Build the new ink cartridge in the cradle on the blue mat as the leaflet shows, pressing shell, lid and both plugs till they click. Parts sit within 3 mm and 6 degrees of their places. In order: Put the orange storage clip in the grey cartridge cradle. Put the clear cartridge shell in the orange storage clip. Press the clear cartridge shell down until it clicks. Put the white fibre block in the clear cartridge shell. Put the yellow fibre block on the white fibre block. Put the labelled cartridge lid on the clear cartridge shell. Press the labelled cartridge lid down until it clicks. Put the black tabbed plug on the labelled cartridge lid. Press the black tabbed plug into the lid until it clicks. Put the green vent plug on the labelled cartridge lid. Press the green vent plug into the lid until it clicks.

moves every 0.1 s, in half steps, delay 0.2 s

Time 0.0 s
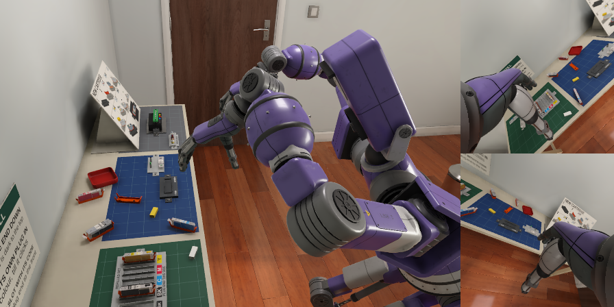C532 R511628535500600500400500505096t515488623i521606624m504606625r487607622e605595559 L491609424500600500600500495096t515512623i521394624m504394625r487393622e539590357

hold
Lm500502500
Li498500500m500519499r500511501
Li496500500m500544485r500542494
Li495500500m501556462r502564467
Lm502543456r503553447
Li498500500m502520467
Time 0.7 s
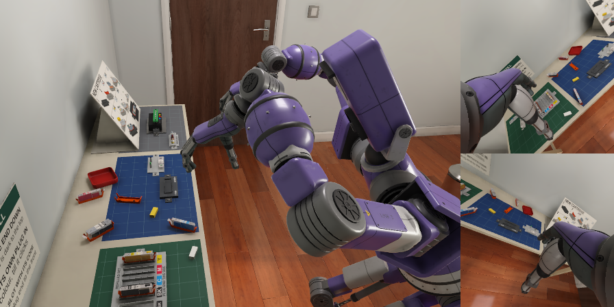C532 R511628535500600500400500505096t515488623i521606624m504606625r487607622e605595559 L491609424500600500600500495081t515512623i518394624m504437611r488435615e539590357

Lm501505486r501503475
Lm501501493r500500492
Lm500500495r500499496
R500496500 L500496500r500500498
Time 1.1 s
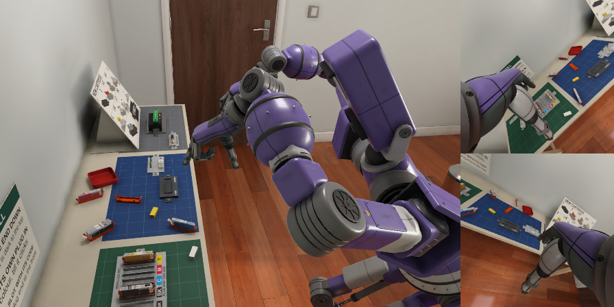C532 R511628535500600500400500505096t515488623i521606624m504606625r487607622e605595559 L491609424500600500600500495072t515512623i516395624m506457578r490460568e539590357

R500486500e502488500 L502486500e490506506
R502474500e502474500 L502474500e486504508
R502462500e504460498 L500464500e488492510
R500454500e504452496 L500454500e490482512
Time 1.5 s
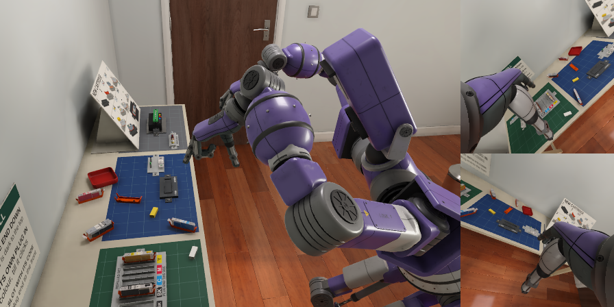C532 R511625535500600500400500505096t515488623i521606624m504606625r487607622e605593559 L491606424500600500600500495072t515512623i516395624m506457574r490460566e538590358

R500444500500500502500e504446494 L502444500500500502500e492476516
R500446500e504448494 L500446500e494472514
R500452500e502452496 L500452500e496472512
R500456500e502452496 L500456500e498470510
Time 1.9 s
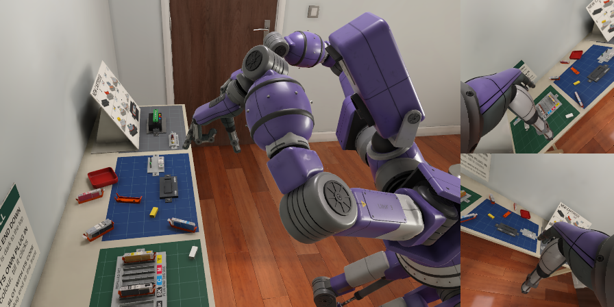C532 R511614535499600500400499505096t515488623i521606624m504606625r487607622e606582558 L491595424499600500600501495072t515512623i516395624m506457574r490460566e536586361

R500460500e502454498 L500460500e500470508
R500460500e504454498 L500460500e500468506
R500456500e504452498 L500456500e502466506
R500452500e504448496 L500452500e502464510
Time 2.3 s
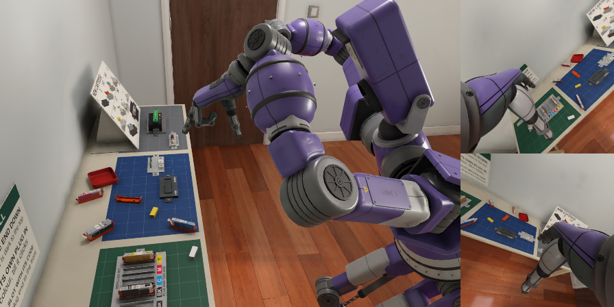C532 R511604535499600500400499505096t515488623i521606624m504606625r487607622e606572557 L491586424499600500600501495072t515512623i516395624m506457574r490460566e536579362

R500452500e504448496 L502452500e502464508
R502456500e506448496 L502458500e504466508
R502458500e506448496 L500456500e504466508
R500460500e504448496 L500458500e504466508
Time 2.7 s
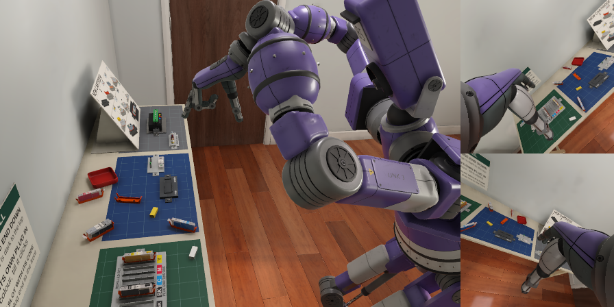C532 R512594535499600500400499505096t515488623i521606624m504606625r487607622e607561556 L491576424499600500600501495072t515512623i516395624m506457574r490460566e537571364

R500458500e504446496 L500460500e506466508
R500460500e504444496 L500462500e506468508
R498466500e504442494 L498466500e508472510
R498478500e502450496 L496478500e506482508
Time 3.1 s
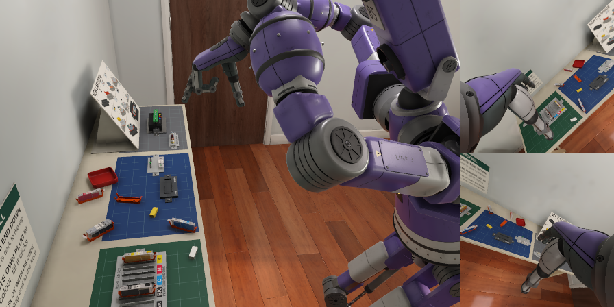C532 R512586535499600500400499505096t515488623i521606624m504606625r487607622e608549555 L491567424499600500600501495072t515512623i516395624m506457574r490460566e538564366

R496496500500500498500 L494498500500500498500e500500510
R496504500 L496504500e496510508
L498506500
hold
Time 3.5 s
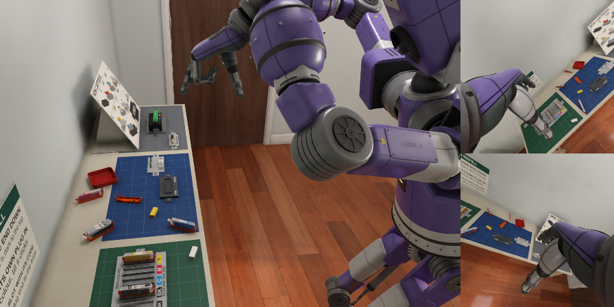C532 R511584535500600500400500505096t515488623i521606624m504606625r487607622e607543554 L490566424501600500600499495072t515512623i516395624m506457574r490460566e538563368

hold
hold
E499509
E495531
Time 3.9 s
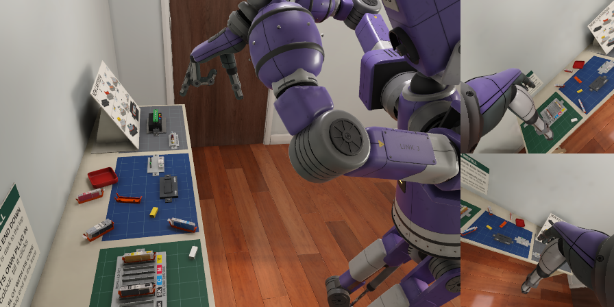C532 R511584535500600500400500505096t515488623i521606624m504606625r487607622e607543554 L491565424500600500600500495072t515512623i516395624m506457574r490460566e538564368

E491558
E489574
E490567
hold
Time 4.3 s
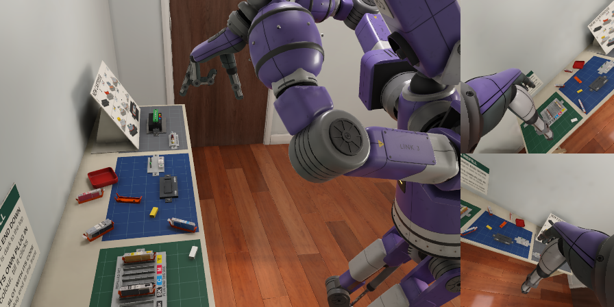C532 R511584535500600500400500505096t515488623i521606624m504606625r487607622e607543554 L491565424500600500600500495072t515512623i516395624m506457574r490460566e538563368

hold
hold
hold
hold
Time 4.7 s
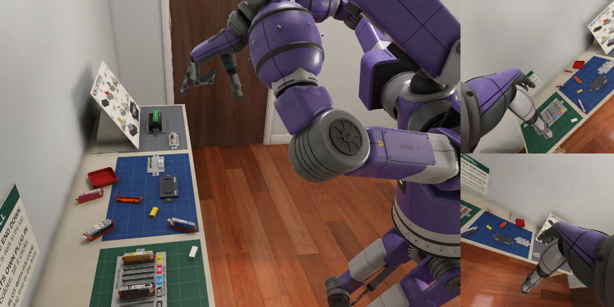C532 R511584535500600500400500505096t515488623i521606624m504606625r487607622e607543554 L490565424500600500600500495072t515512623i516395624m506457574r490460566e538563368

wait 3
B503497501
B506493503
B510489504
B513486505
B517482507
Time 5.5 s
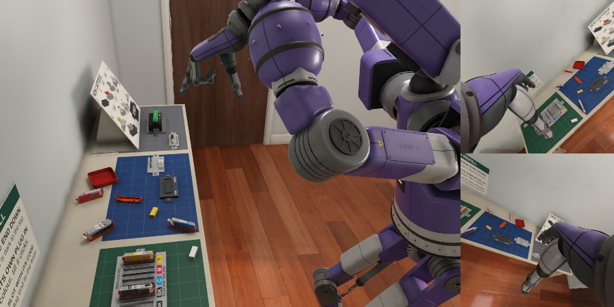C532 R509583536500600500400500505096t515488623i521606624m504606625r487607622e605543557 L489565425500600501600500495072t515512623i516395624m506457574r490460566e536563370

B520479508
B523475509
B525472510
B528470512
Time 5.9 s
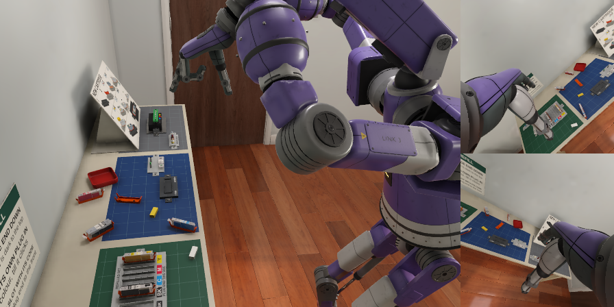C532 R500583542500600500400500503096t515488623i521606624m504606625r487607622e594543565 L483565430500600501600500497072t515512623i516395624m506457574r490460566e530563377

B531467513
R498500502 B533466513
B534464514
B535462515
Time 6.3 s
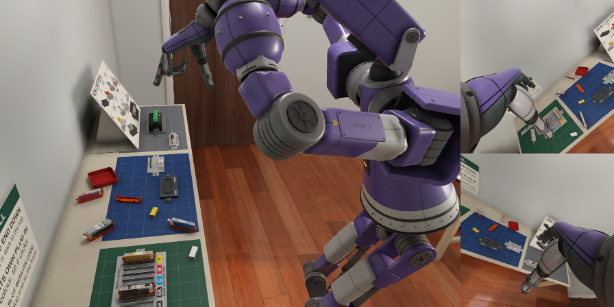C532 R485583551500600500400500499096t515488623i521606624m504606625r487607622e578543578 L471565439500600500600500501072t515512623i516395624m506457574r490460566e520563387

B536462515
B537461515
B538460515
B536461515
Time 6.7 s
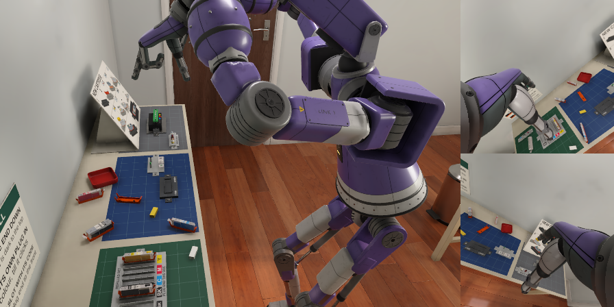C532 R464583563500600500400500494096t515488623i521606624m504606625r487607622e557543593 L455565450500600500600500506072t515512623i516395624m506457574r490460566e508563400

B536461515
B535462514
B534464513
R500500498 B532466513
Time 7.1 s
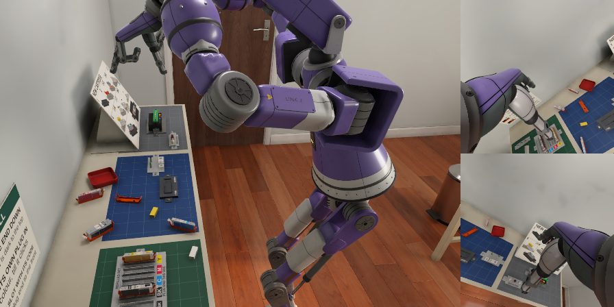C532 R446583572500600500400500490096t515488623i521606624m504606625r487607622e536543607 L442565459500600500600500509072t515512623i516395624m506457574r490460566e495563412

B531468513
B528470512
B526473510
B523475509
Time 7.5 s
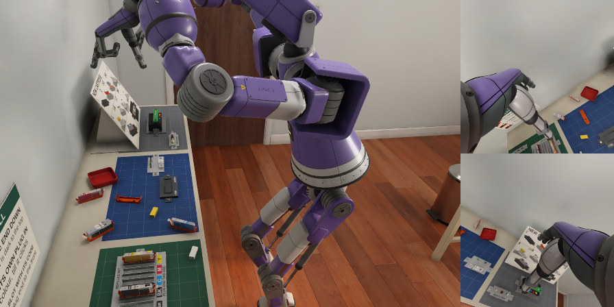C532 R428584580500600500401500487096t515488623i521606624m504606625r487607622e517543618 L428565467500600500599500513072t515512623i516395624m506457574r490460566e484563421

B519479508
B516482507
B513486505
B510490504
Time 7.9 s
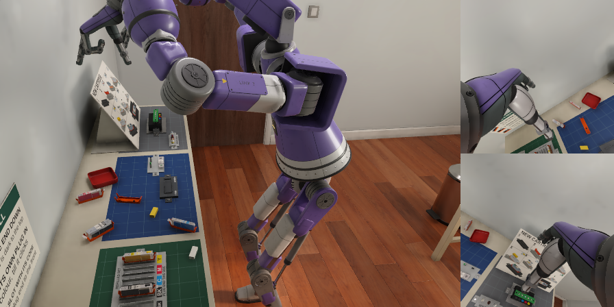C532 R414584586500600500401500484096t515488623i521606624m504606625r487607622e504543625 L418565472500600500599500516072t515512623i516395624m506457574r490460566e476563428

B506494503
hold
hold
hold
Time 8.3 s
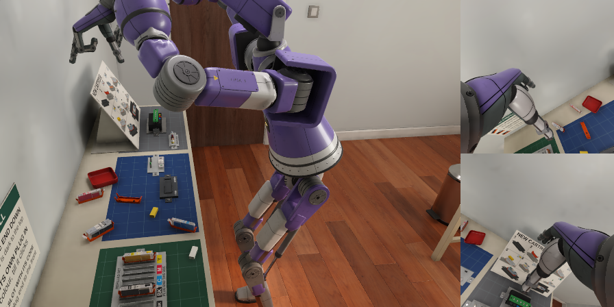C532 R410584587500600500401500483096t515488623i521606624m504606625r487607622e500543627 L414565474500600500599500517072t515512623i516395624m506457574r490460566e474563429

hold
hold
L500514502500506500500t500497501i500502501e506500489
L502530502500516500500t500492501i500508501e515508472
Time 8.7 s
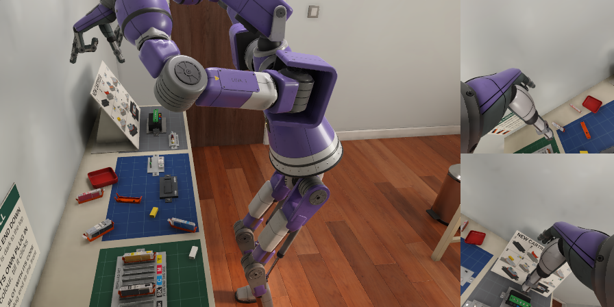C532 R411583587500600500401500483096t515488623i521606624m504606625r487607622e500543627 L415565473500600500599500517072t515512623i516395624m506457574r490460566e474563429

L501552504500526500500t500489501i500511501e521516461
L501570506500534500500t500489501i500512501e519534461
L502590511500544500500t500490498i499513492e519558459
L502602513502550502500t500489492i500513486e519576463
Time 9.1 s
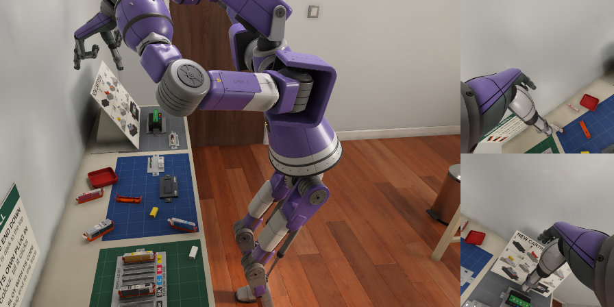C532 R411583587500600500401500483096t515488623i521606624m504606625r487607622e500543627 L415573474500600500600500503058t515503624i516404625m506457574r490460566e477567423

L502610513502554502500t500488485i501512483e520588469
L504610511500554500500t500490484i501510489
L504610511500554500500t501491489i501510495
L502608513502554500500t501489495i500503499
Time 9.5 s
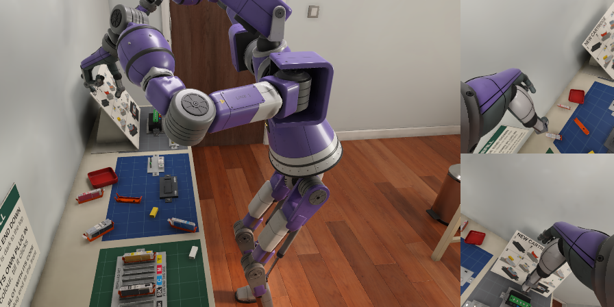C532 R411583587500600500401500483096t515488623i521606624m504606625r487607622e500543627 L416595477499600500594501467034t516488614i516421610m506457574r490460566e481584416

L502612513502554500500t501491498i501505500
L502608511500554502500t500495499i501507498m500500499r500500499
L502610511500554502500t500502500i500502500m500500501r500500499
L502610513502554500500t500501500i500501500m500500501r500501500
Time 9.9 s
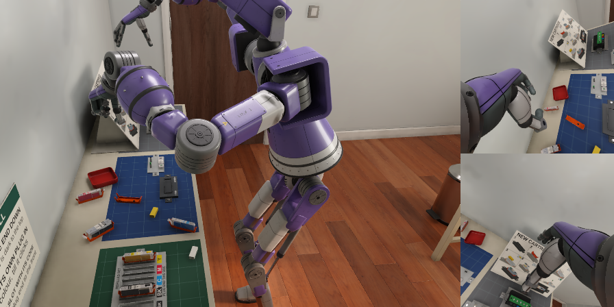C532 R411583587500600500401500483096t515488623i521606624m504606625r487607622e500543627 L416618480499600501574502433020t517477607i517428608m506457574r490460566e485597415

L502610513502554500500t501499500i500498501m500500501r500500501
L502608513500556502500t500494498i501506498m500500499r500500499
L504610513500556502500t501486495i502514494m500500497r500500497e489536539
L502606511500552502500t500499500i500499500m500500499r500499500e484530544
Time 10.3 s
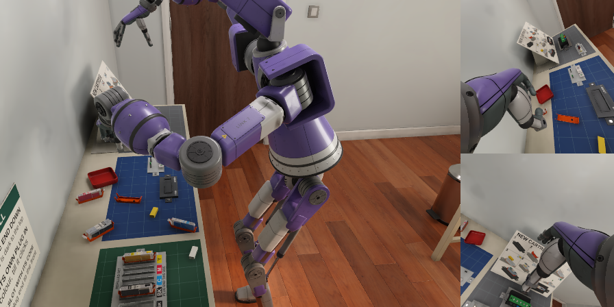C532 R411583587500600500401500483096t515488623i521606624m504606625r487607622e500543627 L417641482499600503542503409018t517477607i517431608m506457575r490460566e485608420

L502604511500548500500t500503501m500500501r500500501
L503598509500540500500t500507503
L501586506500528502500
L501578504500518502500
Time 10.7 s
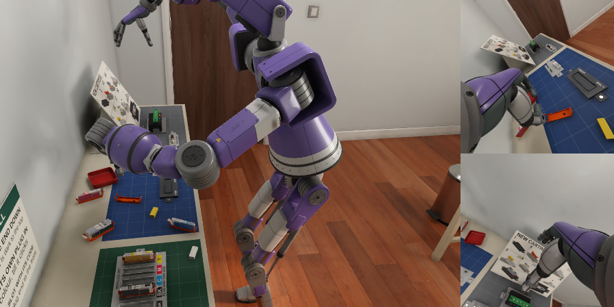C532 R411584587500600500401500483096t515488623i521606624m504606625r487607622e500543627 L418664485500600503507503400014t517473606i517432607m506457574r490460566e482615430

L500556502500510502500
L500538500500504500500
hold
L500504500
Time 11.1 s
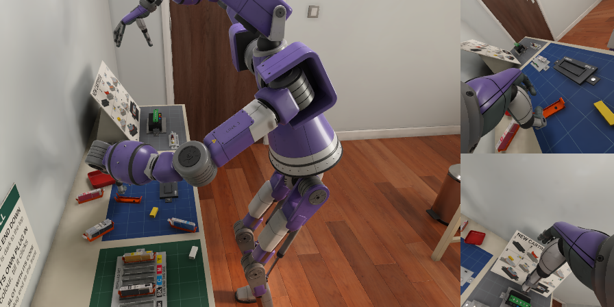C532 R411583587500600500401500483096t515488623i521606624m504606625r487607622e500543627 L418678485500600504495504400017t517475607i517431607m506457574r490460566e481619437

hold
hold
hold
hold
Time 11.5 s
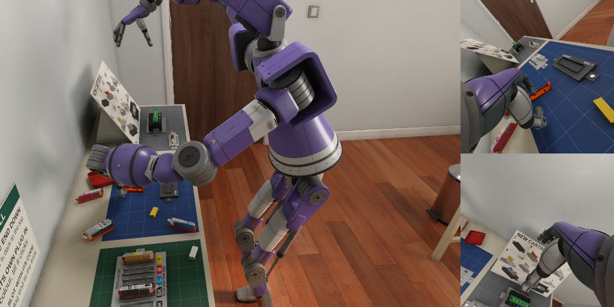C532 R411583587500600500401500483096t515488623i521606624m504606625r487607622e500543627 L418679485500600504495504400017t517475607i517431607m506457574r490460566e481619437

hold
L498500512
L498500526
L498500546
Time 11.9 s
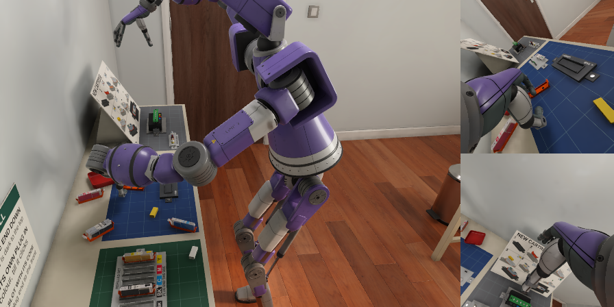C532 R411583587500600500401500483096t515488623i521606624m504606625r487607622e500543627 L418679486500600504495504400017t517475607i517431607m506457574r490460566e481619437

L498498559
L498498560500502500500
L497500552
L497502538e491496519
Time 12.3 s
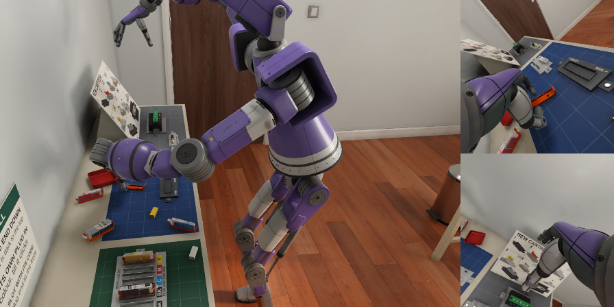C532 R411584587500600500401500483096t515488623i521606624m504606625r487607622e500543627 L417679497500600503495503400017t517475607i517431607m506457574r490460566e478620443

L500502522e494496509
L501502508
L499500504
hold
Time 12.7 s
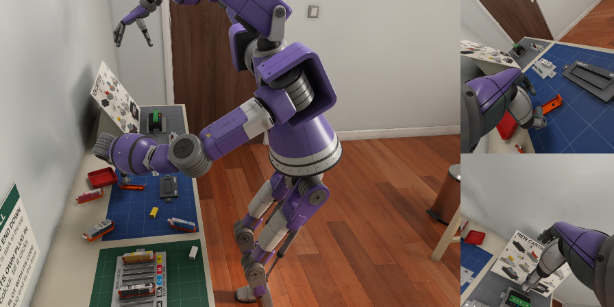C532 R411583587500600500401500483096t515488623i521606624m504606625r487607622e500543627 L417680503500600503494503400017t517475607i517431607m506457574r490460566e477619447

hold
L502512498
L504528499
L504544501
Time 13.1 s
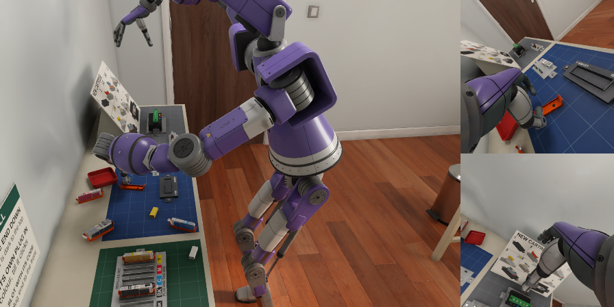C532 R411583587500600500401500483096t515488623i521606624m504606625r487607622e500543627 L417680503500600504494504400017t517475607i517431607m506457574r490460566e477619447

L500546500
L500540500
L502528500
L500514500
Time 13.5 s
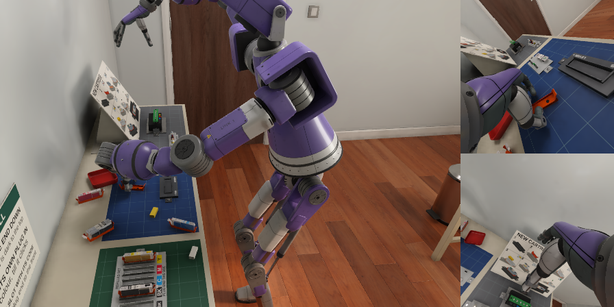C532 R411584587500600500401500483096t515488623i521606624m504606625r487607622e500543627 L418690503500600504494504400017t517475607i517431607m506457574r490460566e478622451

hold
hold
L500500500
Lt500497500i500502501
Lt500495500i500504501
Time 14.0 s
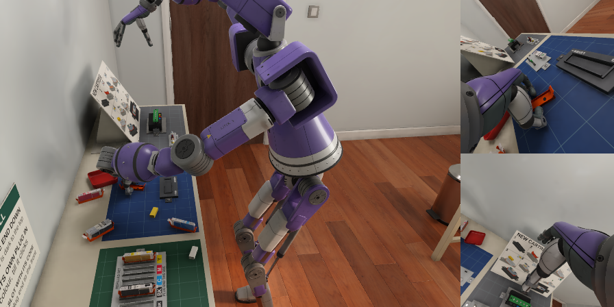C532 R411583587500600500401500483096t515488623i521606624m504606625r487607622e500543627 L417691503500600504494504400017t517475607i517431607m506457574r490460566e478622452

Li500505500
Li500505500
Lt500498500i501505500
Li501505500
Lt500502499i500501499
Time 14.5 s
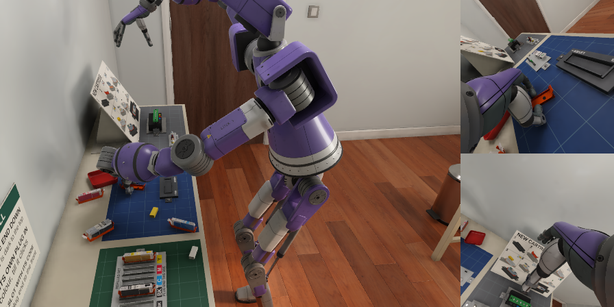C532 R411584587500600500401500483096t515488623i521606624m504606625r487607622e500543627 L417691503500600504494504400010t517471607i517436608m506457574r490460566e478622452

Lt500500498i500502498m500500497r500500498
L500498500t500499498r500500497
L500486500t500496499i500503499m500500497
L500472500500502500500m500500497r500500497
